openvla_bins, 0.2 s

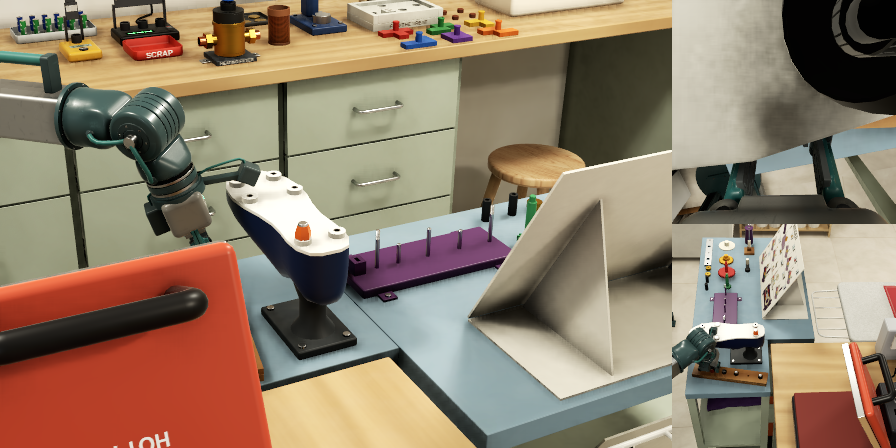R -160 67 1295, 29 82 49, 26 42 -87, 26. Base. Camera 667, 1 -90 -44

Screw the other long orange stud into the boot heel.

128 128 128 128 128 128 0 128 128 128
